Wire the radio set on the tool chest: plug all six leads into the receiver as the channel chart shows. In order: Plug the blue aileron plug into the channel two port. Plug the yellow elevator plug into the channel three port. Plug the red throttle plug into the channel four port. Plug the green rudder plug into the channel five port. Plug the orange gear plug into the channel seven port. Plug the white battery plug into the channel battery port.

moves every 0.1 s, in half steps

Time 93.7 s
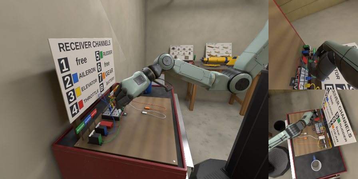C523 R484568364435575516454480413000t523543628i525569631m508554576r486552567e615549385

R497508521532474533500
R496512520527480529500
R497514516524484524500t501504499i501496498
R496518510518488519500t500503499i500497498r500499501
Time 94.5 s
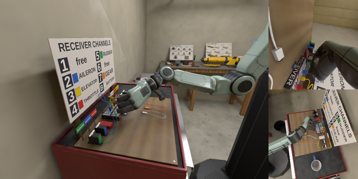C523 R481574370414548518477496403000t523542629i524569631m508553579r487551570e620552387

R499510499
hold
hold
R496502502
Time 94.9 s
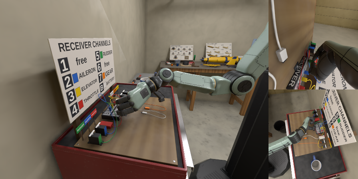C523 R481575369414548518477496403000t523542629i524569631m508553580r487550572e620552387

R492504503t501504498i501495497m500500502
R490502502499502501500t501508497i501492496m500500501r500500499
R489500501496502502500t502510496i502490495m500501498r500501498
R489500501m500500496r500501497
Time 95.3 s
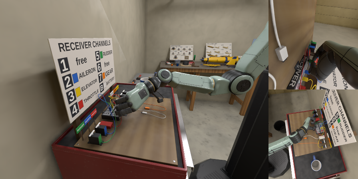C523 R479576370414548518476494403000t523543629i524569631m508553581r487550571e619551387

R492498503t501511495i502489494r500501497
R496500502m500501497
hold
hold
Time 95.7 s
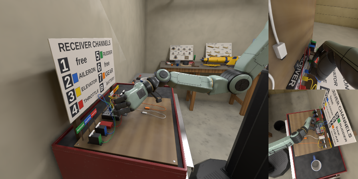C523 R478576370414548518476494403000t523543629i524569631m508554576r486551568e617551387

hold
R500504500
R500506500
R499504501
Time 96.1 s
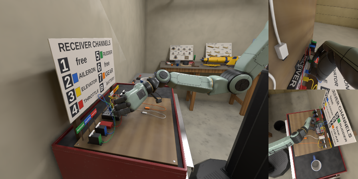C523 R477576370414547518476494403000t523543629i524569631m508554576r486551568e617551387

hold
R500504500503500500500
R499504499506500500500
R499504499508500497500t502512494r500501499
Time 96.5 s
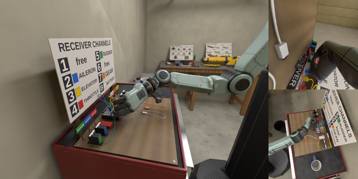C523 R477577370414547519476496403000t523543629i524569631m508554576r486551568e617551387

R500506497510500498500t502514493i503486492
R500506497508500499500t502516492i503484491
R501508499504498498500t503518490i504482489
R501508501499498499500t503519489i502480487
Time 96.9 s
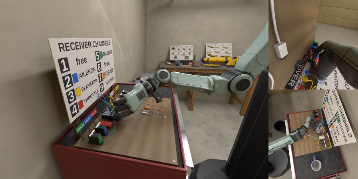C523 R478577370414547521477501403000t521544629i526569632m508554576r486552567e617550386

R502508504490500502500t505521487i502478485
R502508507483500504500i504478485
R503508508482500503500
R502510507485500502500
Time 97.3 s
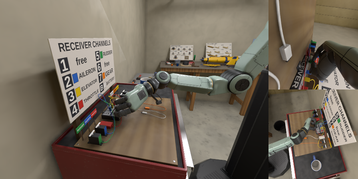C523 R478577370413547515477489403000t521544629i525569632m508554576r486552567e618551388

R500512506490498502500
R500512503499498499500
R500514500507500498500
R500514497515500495500
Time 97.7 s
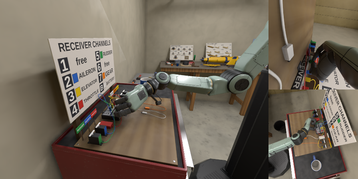C523 R478578370413547515478490403000t521544629i525569632m508554576r486552567e618551388

R500514497519500493500
R498512496517500496500
R500510497513500498500
R500512500504498498500
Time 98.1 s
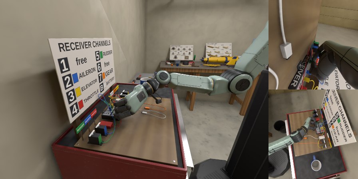C523 R478578370414547520478501402000t521544629i525569632m508554576r486552567e617550387

R500514503494498500500
R502514504485500502500
R502516507480500501500
R502516507486500501500
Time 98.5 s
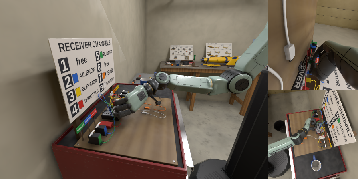C523 R478579370413547514478489403000t521544629i525569632m508554576r486552567e617551388

R502518504493498499500t507522487
R500518500504498498500
R500518497511500496500
R500518497510500495500
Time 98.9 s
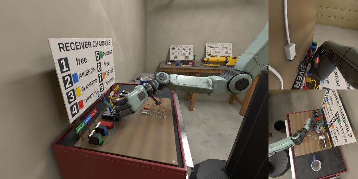C523 R478579370413547515479492403000t521544629i525569632m508554576r486552567e617551388

hold
R500518500
R500518500501500499500
hold
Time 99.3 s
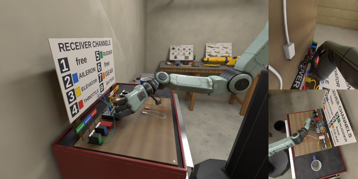C523 R478579370413547516479493403000t521544629i525569632m508554576r486552567e617550388

Rt506517491i503483489
R500516500t502506497i501494497
R500512500t500499500i501500500
R499508499i501501500
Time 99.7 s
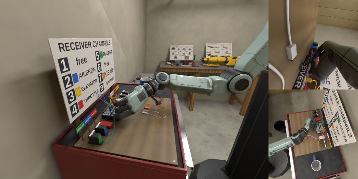C523 R478580370413547516479493403000t521543629i525569631m508554576r486552567e617551388

R499500499t500499500
R499494499t500498500i499502500
R500492497t500497500i500503500
R500488497501500499500t500497500
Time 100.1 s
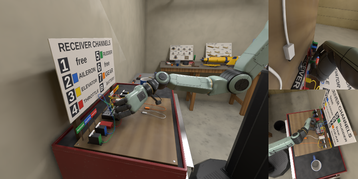C523 R478579370413547516479494403004t521540629i525572631m508554576r486552567e617551388

R500484500503500497500
R500480500505500497500t501500500i499501500m500499504r500498504
R499482499507502495500t501501500i499500499m500498508r500499506
R494484500505502497500m500498509r500499506
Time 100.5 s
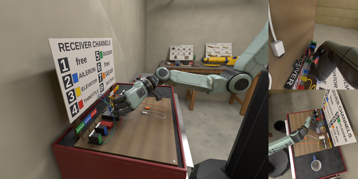C523 R478575370415549519478498403004t522540629i524573631m508552582r486551572e616550387

R490490502503502497500m500500507r500499506
R490494502501500499500m500500505r500498505
R497498500501500499500r500498505
Rm500500502
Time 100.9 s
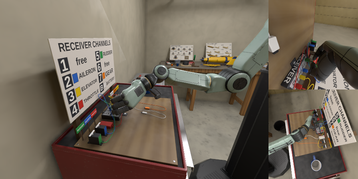C523 R476574370416550520477500403003t522540629i524572631m508552588r487548579e614549387

hold
hold
hold
Rt500503500i500497500
R500502500t500505500i500495500
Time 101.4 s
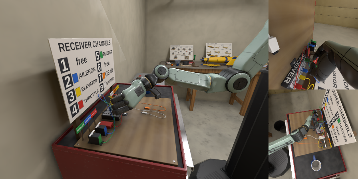C523 R476574370416550520477500403002t522541629i524572631m508552589r487548580e614549387

Ri500495500
Rt500504500i500495500
Rt500503500i500495500
Rt501503500i501495500
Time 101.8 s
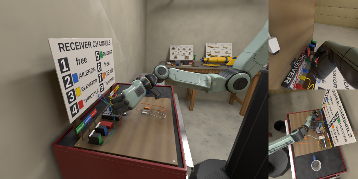C523 R476574370416550520477500403000t522546629i525565631m508552589r487548580e614549387

R500502500t501504500i501495499
R500506500t500504500i501495499
R500508500t500505499
R500510500t500502498i500497498
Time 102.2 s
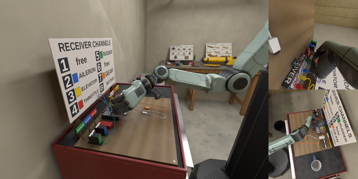C523 R476574370416550520477500403000t522548630i525564632m508552589r487548580e614549387

R500512500t501505497i501494496m500500497r500500497
R500514500t501508495i502491494m500500496r500500496
R501516501m500500496
R501516501m500500496r500500497
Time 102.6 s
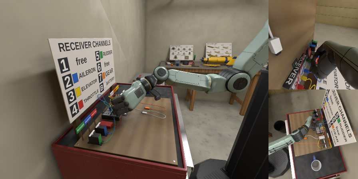C523 R476575370415550520477500403000t522548629i526563631m508552585r487548576e614549387

R501516501m500500496r500500497
Rt501505498i501494497m500500496r500500497
R501516501t500504498m500500497r500501497
Rm500501499
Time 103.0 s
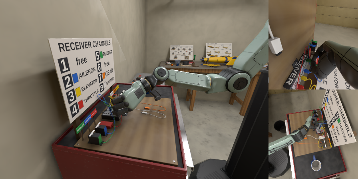C523 R476575370415550520477499403000t522548629i526563631m508553580r487549572e614549387

Ri500494497m500500501r500501500
R501514501t500503498i500496497m500500502
R501508501t500499499i499501498m500500504r500500504
R501502501t500494500i499507499m500500506r500499506
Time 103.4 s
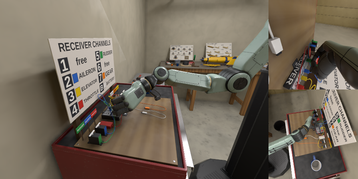C523 R476575370416550520477500403000t521548628i525565630m508553583r487549574e614549387

R501498501t501492501i499508500m500500506r500499506
R508492499t501493501i499507501m500499504r500499504
R521488494t501495500m500500503r500500502
R529488491t500499500i500501500
